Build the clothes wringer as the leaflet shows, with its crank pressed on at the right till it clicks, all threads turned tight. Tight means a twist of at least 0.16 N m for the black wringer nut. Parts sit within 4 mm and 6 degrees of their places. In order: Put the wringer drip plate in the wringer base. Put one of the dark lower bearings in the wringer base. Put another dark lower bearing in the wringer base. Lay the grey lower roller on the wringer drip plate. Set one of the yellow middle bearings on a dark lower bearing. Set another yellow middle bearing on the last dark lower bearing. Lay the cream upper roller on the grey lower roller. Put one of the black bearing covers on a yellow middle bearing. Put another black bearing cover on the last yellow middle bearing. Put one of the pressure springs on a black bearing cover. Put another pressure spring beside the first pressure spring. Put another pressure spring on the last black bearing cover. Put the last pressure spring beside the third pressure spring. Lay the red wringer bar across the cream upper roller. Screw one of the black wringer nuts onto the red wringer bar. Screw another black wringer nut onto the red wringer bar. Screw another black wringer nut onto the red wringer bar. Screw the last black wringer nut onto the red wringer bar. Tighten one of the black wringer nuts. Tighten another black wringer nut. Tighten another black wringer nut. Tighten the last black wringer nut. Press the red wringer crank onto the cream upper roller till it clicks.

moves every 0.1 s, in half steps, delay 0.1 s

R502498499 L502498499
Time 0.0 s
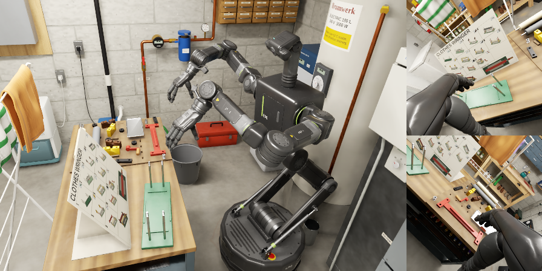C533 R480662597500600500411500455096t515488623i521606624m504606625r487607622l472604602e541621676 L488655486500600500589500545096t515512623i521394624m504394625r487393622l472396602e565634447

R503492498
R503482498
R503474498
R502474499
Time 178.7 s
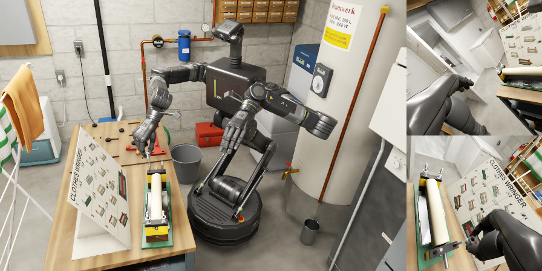C533 R453672486499600499440499420002t516534625i516559626m506545563r490543556l478542551e455631584 L532650473483594470547534581096t515512623i521394624m504394625r487393622l472396602e625642504

R502514503
R500512504
R499510503
R499508503
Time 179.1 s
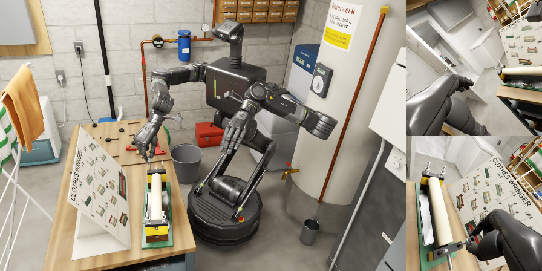C533 R454675485499600499439499420002t516534625i516559626m506545563r490543556l478542551e455632584 L532650473483594470547534581096t515512623i521394624m504394625r487393622l472396602e625642504

R499506503
hold
hold
hold
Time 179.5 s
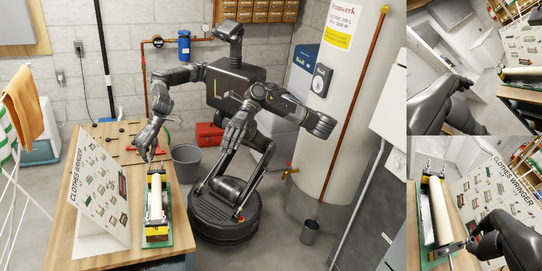C533 R454677485499600499440499420003t516534625i516559626m506545563r490543556l478542551e455633584 L532650473483594470547534581096t515512623i521394624m504394625r487393622l472396602e625642504

R500512504
R500526504
R499540503
R499540503500500500500
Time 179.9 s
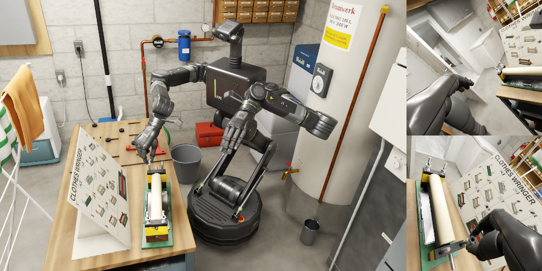C533 R454680485499600499439499420002t516534625i516559626m506545563r490543556l478542551e454635584 L532650473483594470547534581096t515512623i521394624m504394625r487393622l472396602e625642504

R499534503
R499522503t502507498i501493498
R499512503t500503499i500498499
Rt500499500i500501500
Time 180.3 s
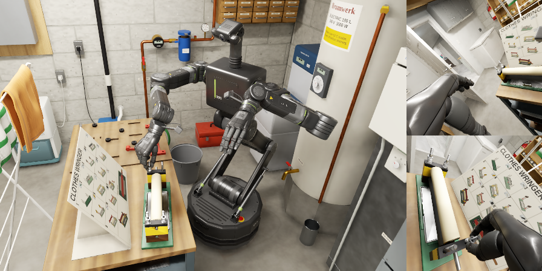C533 R453687485499600499440499420003t516534625i516559626m506545563r490543556l478542551e454638584 L532650473483594470547534581096t515512623i521394624m504394625r487393622l472396602e625642504

Rt500499500i500501500
Rt500498500i500502500
Rt500498500i500502500
Rt500495500i499505500m500500502r500499501l500499501
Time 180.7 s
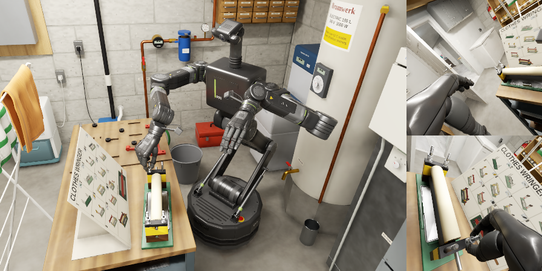C533 R453688485499600499440499420005t516532625i516561626m506545563r490543556l478542551e454639584 L532650473483594470547534581096t515512623i521394624m504394625r487393622l472396602e625642504

Rt500495500i499505500r500497503
Ri499504499m500499507r500498506l501498505
R502498503m500497506r500499504l501499504
Rt500500499m500499507r500500503l501498504
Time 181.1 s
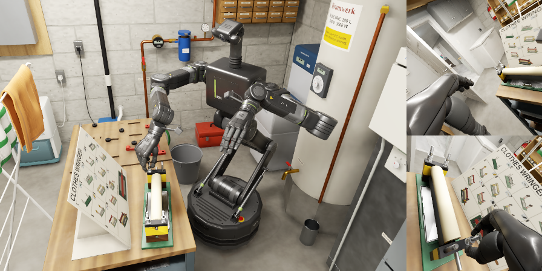C533 R453687485499600499439499420013t516528625i515566626m506545565r490540559l478540553e454639584 L532650473483594470547534581096t515512623i521394624m504394625r487393622l472396602e625642504

Rm500500505r500500502l500500504
R499486503i500499500m500502504r500500502l500500504e505486497
R499462503m500501503r500500502
R494444509t500498500i500501500m500500503r500500502
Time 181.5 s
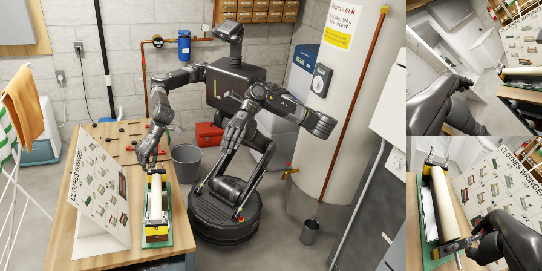C533 R454687485499600499439499420013t516528624i515567625m506543573r490540563l478539558e454638584 L531650473483594470547534581096t515512623i521394624m504394625r487393622l472396602e625642504

R485442521500502500500m500500501r500500502
R466460540500504500500t499498500r500500502
R447484556500504500500
R432504572500506500500
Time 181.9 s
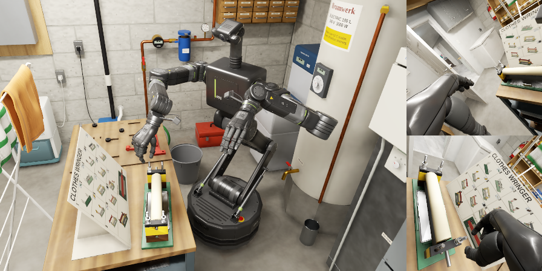C533 R451677489499600499439498421015t515526624i515568625m506544574r490540565l478539560e451632588 L532650472483594470547534581096t515512623i521394624m504394625r487393622l472396602e625642504

R427512580502508499500e437500569
R423514582502508499500e442498573
R422512583500508500500
R421512586500506500500
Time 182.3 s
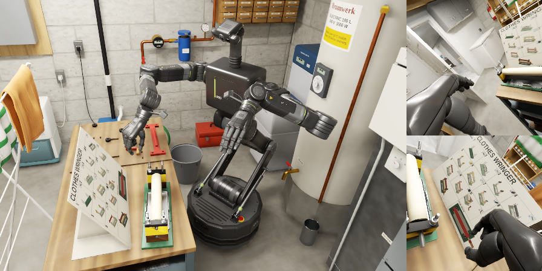C533 R436679504499600499435499424015t515525624i515568625m506544574r490540566l478539560e438632602 L531650473483594470547534581096t515512623i521394624m504394625r487393622l472396602e625642504

R421514586500506500500
R423514582502508499500e464506578
R422514583502508499500e468508578
R422512583500508500500e472508578
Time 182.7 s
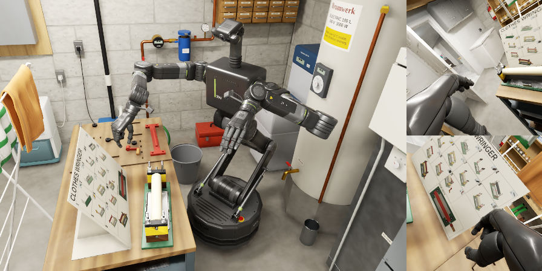C533 R419682521499600499431499428015t515525624i515568625m506544574r490540566l478539560e428635619 L531650473483594470547534581096t515512623i521394624m504394625r487393622l472396602e625642504

R423514585500508500500e476510580
R422512583500508500500e482508574
R422512583500508500500
R422512583502506499500
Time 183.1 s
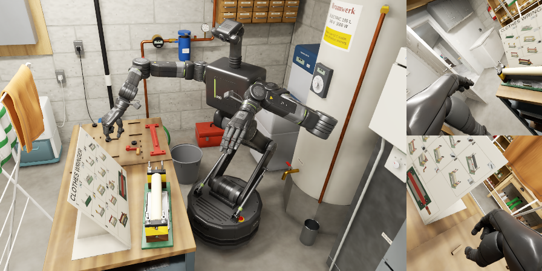C533 R403685538499600499427499432015t515525624i515568625m506544574r490540566l478539560e423636635 L532650473483594470547534581096t515512623i521394624m504394625r487393622l472396602e625642504

R422514583502506499500
R422514583500508500500
R422512583500508500500e500506561
R423512585500508500500e501504556
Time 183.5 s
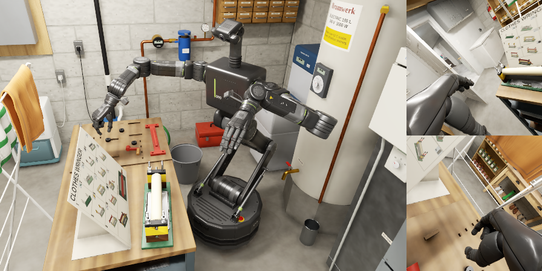C533 R384689556499600500423499436015t515525624i515568625m506544574r490540566l478539560e421640652 L531650473483594470547534581096t515512623i521394624m504394625r487393622l472396602e625642504

R423512582500508500500e503508552
R423512582500508500500e504512545
R423512582500508500500e505510539
R423512582500508500500e505506532
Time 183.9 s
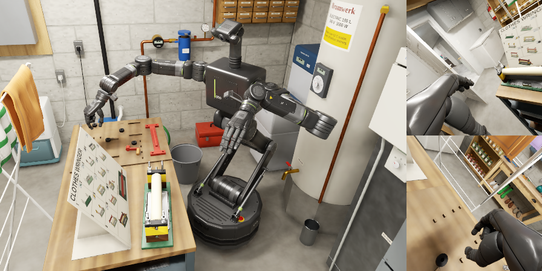C533 R368692573500600500420500440015t515525624i515568625m506544574r490540566l478539560e421642661 L531650473483594470547534581096t515512623i521394624m504394625r487393622l472396602e625642504

R423512582500508500500e504508526
R422512583500508500500e503508517
R422514583501508502500e502510511
R425510581499506503500e501506506
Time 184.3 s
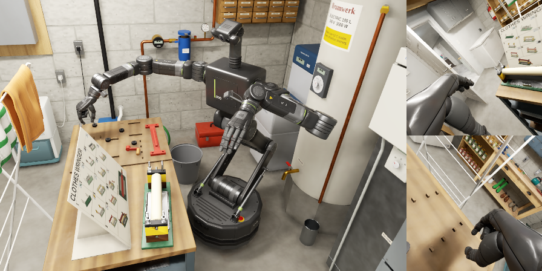C533 R352695590500600500416500445015t515525624i515568625m506544574r490540566l478539560e422643665 L531650473483594470547534581096t515512623i521394624m504394625r487393622l472396602e625642504

R433514574500506500500
R441508564500506500500
R454506551501506502500
R470502535
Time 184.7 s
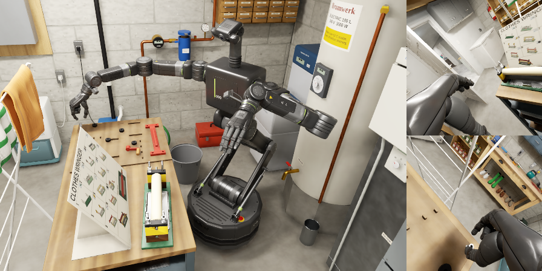C533 R339697603501600500414500448015t515525624i515568625m506544574r490540566l478539560e422645663 L531650473483594470547534581096t515512623i521394624m504394625r487393622l472396602e625642504

R486500516
hold
hold
hold
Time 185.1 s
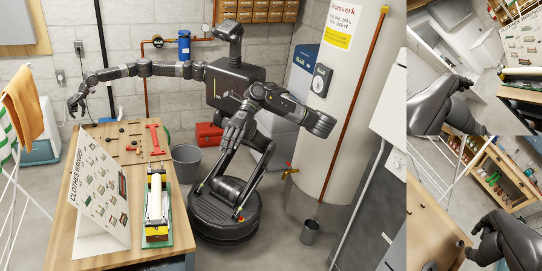C533 R335698608500600500414500450015t515525624i515568625m506544574r490540566l478539560e422646662 L531650473483594470547534581096t515512623i521394624m504394625r487393622l472396602e625642504

hold
R503496501
R504494500
hold
hold
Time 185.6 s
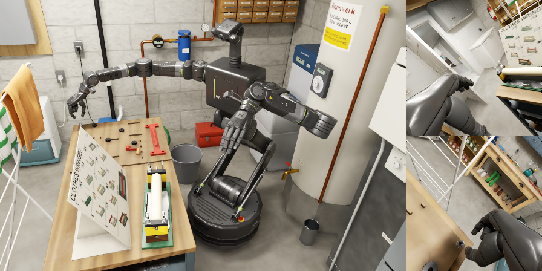C533 R335698608500600500414500450015t515525624i515568625m506544574r490540566l478539560e422646662 L531650473483594470547534581096t515512623i521394624m504394625r487393622l472396602e625642504

hold
R503514498
R505532497
R503544498
R503542501t500502500i499498500
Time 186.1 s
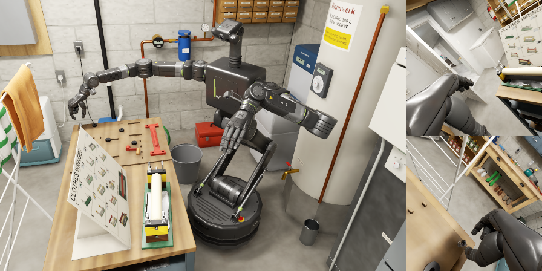C533 R335701607500600500414500450015t515525624i515568625m506544574r490540566l478539560e422647662 L531650473483594470547534581096t515512623i521394624m504394625r487393622l472396602e625642504

R503536501t500505500i500496500
R503526501i500496500
R503514501t500504500i500495500
R503504501t500503500i500495500
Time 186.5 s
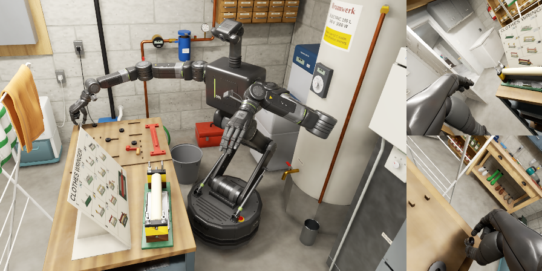C533 R335710607500600500414500450010t515529624i515565625m506544574r490540566l478539560e422650661 L531650473483594470547534581096t515512623i521394624m504394625r487393622l472396602e625642504

Rt500503500i500495500
Rt500503500i501495500
Rt500504500i501495500
Rt500503499i500496499
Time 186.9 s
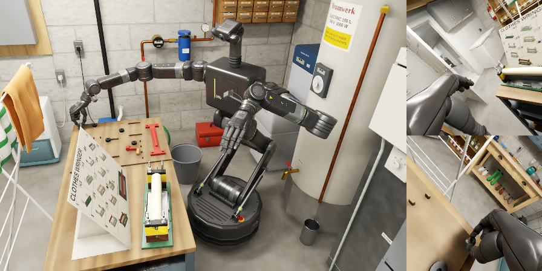C533 R335710607500600500414500450005t515532624i516559626m506544574r490540566l478539560e422651661 L531650473483594470547534581096t515512623i521394624m504394625r487393622l472396602e625642504

Rt501507498i501493497m500500497r500500497l501500498
Rt501508498i501492497
Rt501510497i502491497m500500497r500500497l501500497
Ri501492498m500500497r500500497
